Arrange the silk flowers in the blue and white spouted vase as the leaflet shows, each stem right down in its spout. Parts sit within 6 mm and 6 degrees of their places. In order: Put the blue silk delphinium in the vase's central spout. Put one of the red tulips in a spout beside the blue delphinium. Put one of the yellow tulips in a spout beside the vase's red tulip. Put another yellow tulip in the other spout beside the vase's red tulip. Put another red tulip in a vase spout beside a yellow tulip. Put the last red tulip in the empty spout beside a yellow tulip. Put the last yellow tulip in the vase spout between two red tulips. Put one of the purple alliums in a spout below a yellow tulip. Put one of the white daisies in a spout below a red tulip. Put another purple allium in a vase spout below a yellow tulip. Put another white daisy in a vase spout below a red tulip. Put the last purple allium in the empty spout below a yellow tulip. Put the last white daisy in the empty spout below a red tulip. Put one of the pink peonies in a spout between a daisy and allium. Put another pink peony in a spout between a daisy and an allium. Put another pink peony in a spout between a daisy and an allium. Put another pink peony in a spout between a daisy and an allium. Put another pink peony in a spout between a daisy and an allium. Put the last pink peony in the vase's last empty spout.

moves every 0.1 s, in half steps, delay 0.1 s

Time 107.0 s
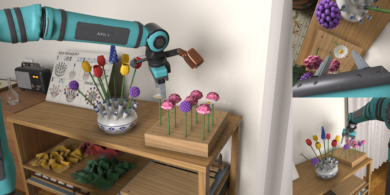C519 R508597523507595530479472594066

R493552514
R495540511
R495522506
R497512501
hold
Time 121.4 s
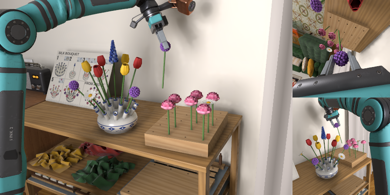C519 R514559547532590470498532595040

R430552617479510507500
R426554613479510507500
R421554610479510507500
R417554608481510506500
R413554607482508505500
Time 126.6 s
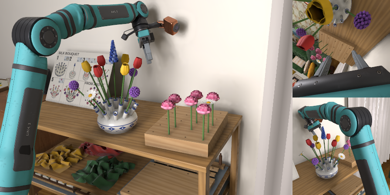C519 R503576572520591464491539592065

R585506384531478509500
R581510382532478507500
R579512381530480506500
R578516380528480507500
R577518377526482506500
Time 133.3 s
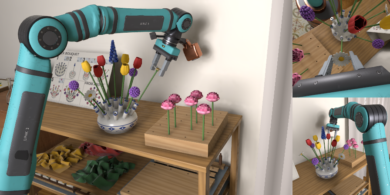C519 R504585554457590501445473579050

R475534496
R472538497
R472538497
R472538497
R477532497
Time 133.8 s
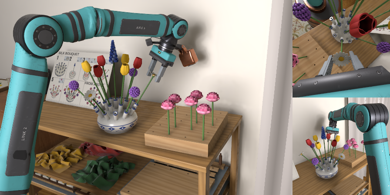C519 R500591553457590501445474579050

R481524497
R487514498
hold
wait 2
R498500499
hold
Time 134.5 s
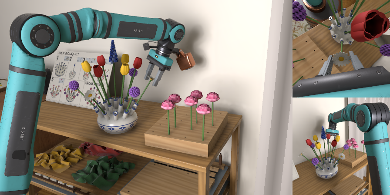C519 R498594553457590501445474579050

hold
hold
R496500498500500500516
hold
hold
hold
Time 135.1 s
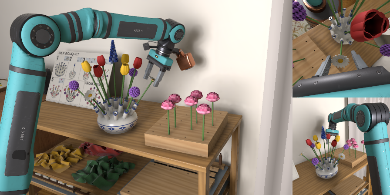C519 R498594553457590500445474579066

R503494499
R511482501
R522462495502500496500
R538440483505498489500
R547426459507496481500
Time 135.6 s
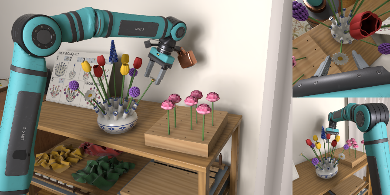C519 R502588552460591501444474579066

R554422428512494472500
R550432400513494464500
R544450381517492457500
R533470371517492453500
R525492369517490453500
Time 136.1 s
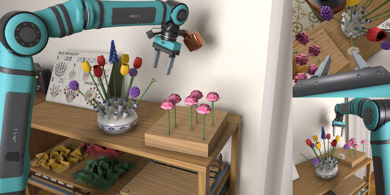C519 R510577535480598508436481574066

R519512367516490450500
R513530366515490452500
R509546370514492453500
R507562383513492460500
R505572404512494468500
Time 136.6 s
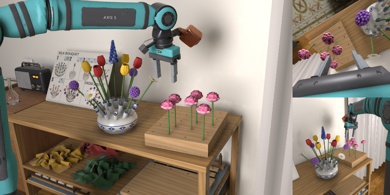C519 R514584508512597519427495568066

R503568436507496477500
R500554464
R498532486
hold
R497506496501500498500
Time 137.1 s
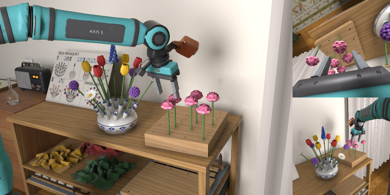C519 R514592502519596522426500567066

hold
hold
R498516499
R498534499
R498556499
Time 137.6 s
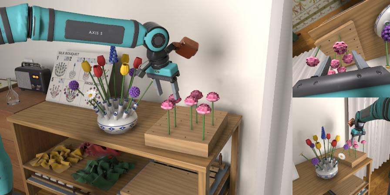C519 R514594502520596522426500567066

R498564499
R498558499
R498544499
hold
hold
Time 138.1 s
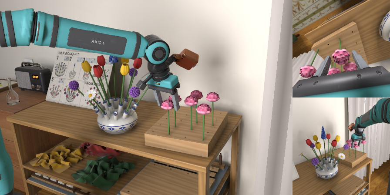C519 R514604502520596522426500567066

R498504499
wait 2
R497502501500500500460
R497500501500500500460
R498500499500500500460
R496500498500500500460
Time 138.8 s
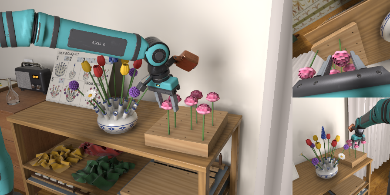C519 R514604502520596522426500567049

R496500498500500500490
R496500498500500500490
R498488499500500500490
R498468499
R498436499
R496404500
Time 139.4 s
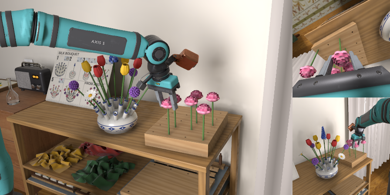C519 R514599502520596522426500567049

R484384501499498497500
R464378505497498496500
R438382507495498493500
R412390510494498490500
R394398515495498488500
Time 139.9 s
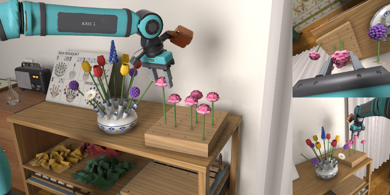C519 R507578503522595520426503567049

R383404515494496486500
R375412518494496486500
R372418519492496485500
R367426521492496485500
R366434523490496484500
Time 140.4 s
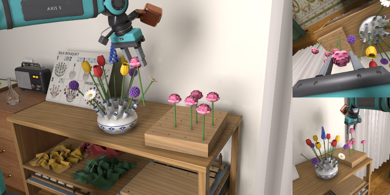C519 R483560507531594515425515564049

R363442524491496482500
R363448528489494481500
R365456529491494482500
R371466534490494484500
R377474537492496485500
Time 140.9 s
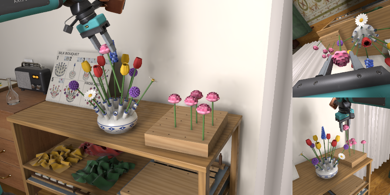C519 R457550513543590510426529560049

R381482541492496485500
R383488547492496485500
R386496555492496485500
R389506566491496487500
R394516579491496487500
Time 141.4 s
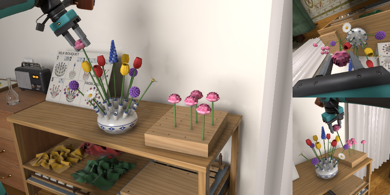C519 R433547523553584506428541556049

R399528595491496487500
R408540608489496486500
R421554619491496487500
R438566625491496487500
R454578629492496489500
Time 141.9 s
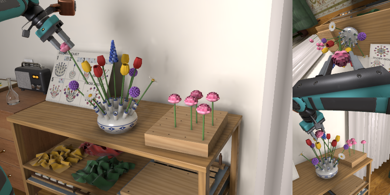C519 R418555545561579502432552552049

R470584628494498490500
R482592625496498494500
R495596618
R507600602
R516596580
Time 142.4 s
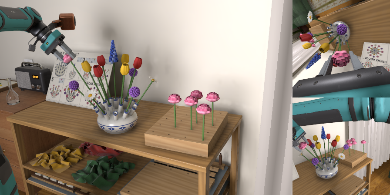C519 R416573568564577500433555550049

R521580548
R518558522
R513532506
hold
hold
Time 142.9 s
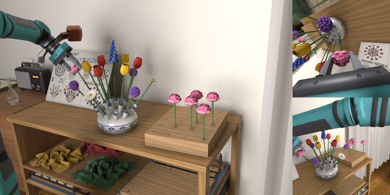C519 R419582573564577501433555550049

R498502499498500499500
hold
hold
R503508495
R508514493
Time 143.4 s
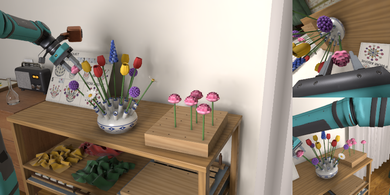C519 R419583573564577500433556549049

R514524489
R517532488
R519536489
R520538487
R521538488500500500500
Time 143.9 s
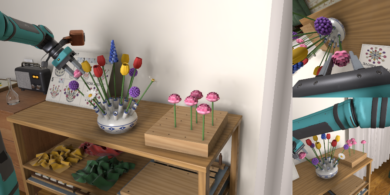C519 R423589571564577500433556549049

R520536487
R516530490
R511522492
R507514495
hold
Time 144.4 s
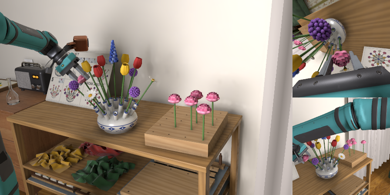C519 R426594569564577500433555549049

hold
hold
R498500499
hold
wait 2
R499502497500500500517
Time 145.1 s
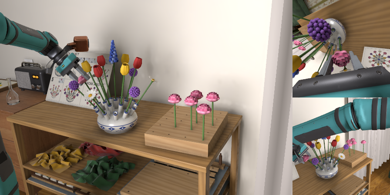C519 R426594569564577500433555549049

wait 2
R498500499
hold
R489486504
R479468505
R470436505
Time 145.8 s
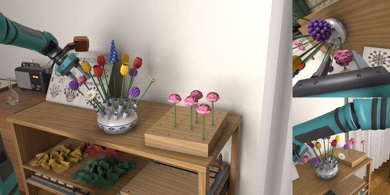C519 R426593570564577500433555549066

R469404500502502501500
R484382483503504504500
R503370463504508504500
R530376439507512508500
R549388419509514509500
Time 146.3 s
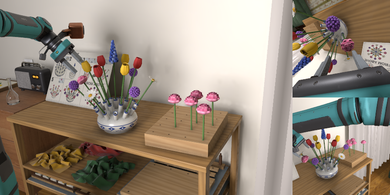C519 R423571566562579500433553553066

R569410407513516511500
R580426397513520511500
R593444394513522513500
R599456395515524514500
R606470399515524514500
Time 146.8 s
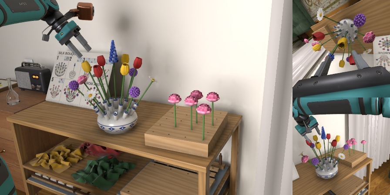C519 R437557549555583499436543564066

R612482404517524515500
R619492409517526515500
R627502420517526515500
R631510429517526515500
R637518441517526515500
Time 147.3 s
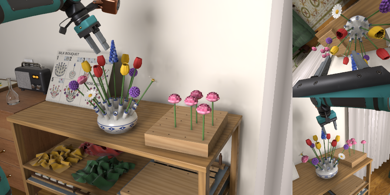C519 R459554531546589501444528578066

R639528451517526515500
R640538460515526514500
R641548468515524514500
R640558474513524513500
R637568476513522513500
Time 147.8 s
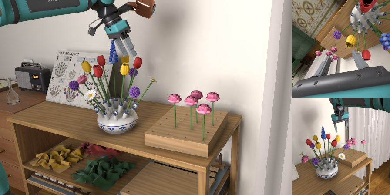C519 R486560522536593505456512589066

R632578481512520512500
R624590484511518510500
R617600485509516509500
R602606488506512505500
R584610488
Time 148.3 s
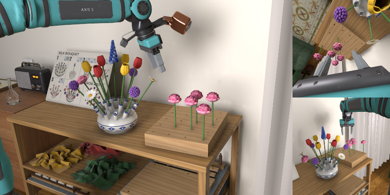C519 R514577517528596508468501595066

R557598493502504501500
R534578495
R515548496
hold
hold
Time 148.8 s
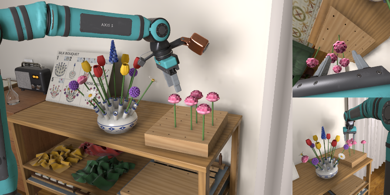C519 R521592516528596508470500595066

R498502499
hold
hold
R498518499
R498534499
R498556499
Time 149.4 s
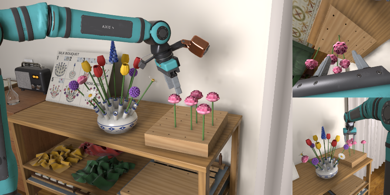C519 R522594517528596509470500595066

R496564498
R498558499
R496544498
R498524499
hold
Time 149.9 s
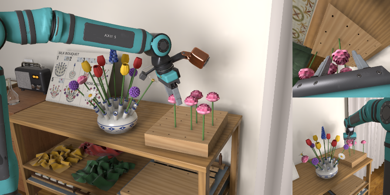C519 R522604517528596508470500595066

hold
hold
R498500499500500500460
R498500499500500500460
R498500499500500500460
R496500498500500500490
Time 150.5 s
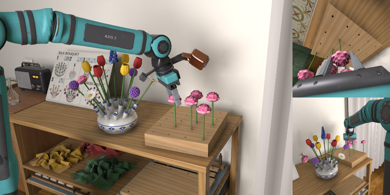C519 R522604517528596508470500595050

R496498498501500498490
R496482498501500498490
R498458499
R498426499
R495402497
R481394488
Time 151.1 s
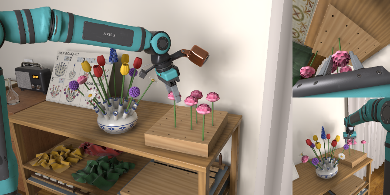C519 R522598517528596509470500595050

R463398475
R441404462501498498500
R426402452503496495500
R413402446505492489500
R407404445507490486500
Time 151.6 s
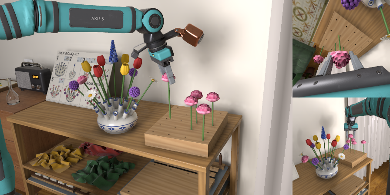C519 R513578511530595510469500595050

R401410444509486482500
R395416446510484480500
R387424448509482478500
R379434456510482476500
R371448467511482474500
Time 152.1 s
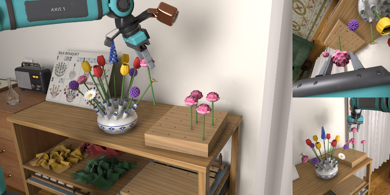C519 R493560501540590518459499591050

R365464480513482473500
R361480500513480473500
R361492518513480473500
R368504537512480475500
R376514548512482477500
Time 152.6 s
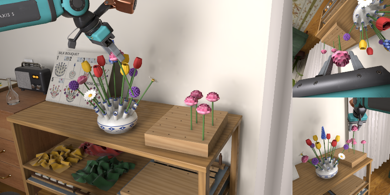C519 R467554500553579531448502586050

R388524554511484479500
R397534558512486481500
R404544557510486485500
R408552559509488487500
R408562559506488487500
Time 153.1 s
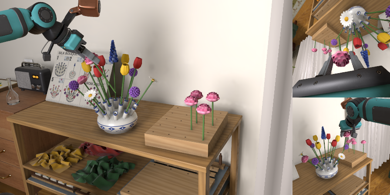C519 R444560511561567542440504580049

R411568558505490489500
R412576559
R416580557
R419584556
R434576548500498500500
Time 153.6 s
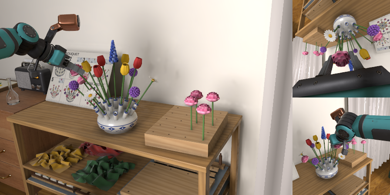C519 R429572521563563546437506578049

R452560539
R471540526
hold
hold
R496504503
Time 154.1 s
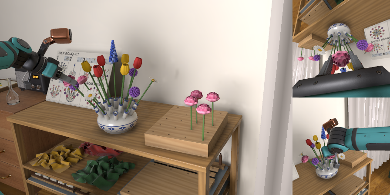C519 R422582526562563547437506577049

hold
hold
hold
hold
R500504504
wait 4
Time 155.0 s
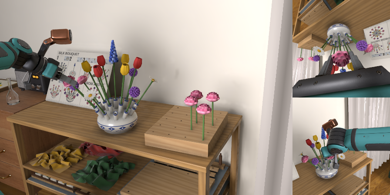C519 R422582527562563547437506577049

R502510505
R504518509
R512528512
R515534514
R519538516
R519540516
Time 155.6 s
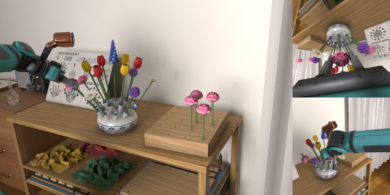C519 R424586528562563547437506577049

R519538516
R517536515
R514530512
R511526510
hold
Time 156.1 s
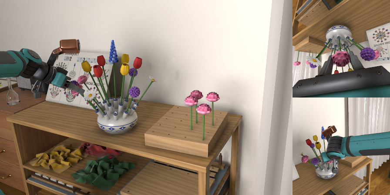C519 R428593531562563547436506577049

hold
hold
hold
R499502502
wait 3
R499502502500500500516
hold
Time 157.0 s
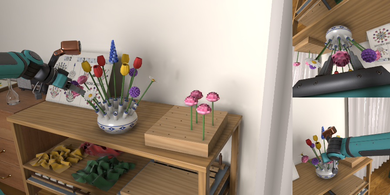C519 R428593531562563547436506577049

hold
hold
R496496500
R487482494
R482460487
R482432473498500504500
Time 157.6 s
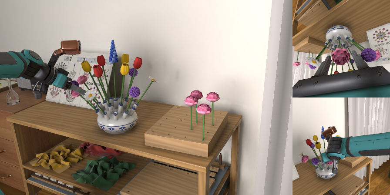C519 R427591530562563547436506577065

R496408467496500504500
R521392461494500508500
R551392461493500510500
R573402465492500512500
R587414469492500512500
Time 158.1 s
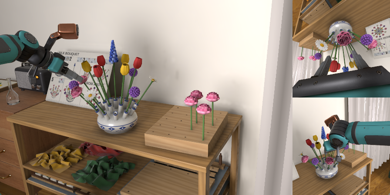C519 R430573524559567545436505577065

R596432474490500511500
R603446477490500511500
R611462479490502511500
R621476482489502513500
R630490482488502514500
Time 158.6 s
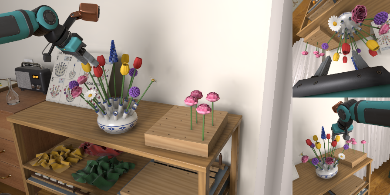C519 R449561518552575541435504576065

R639504482488502516500
R644516480488502516500
R648524482485502517500
R648530482485500517500
R647534484485500517500
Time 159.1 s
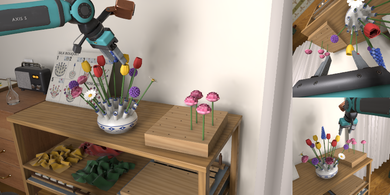C519 R476561514543583534435502576065

R644540484487500518500
R641546485488502516500
R640552487488502516500
R637556490488502516500
R636562492488500514500
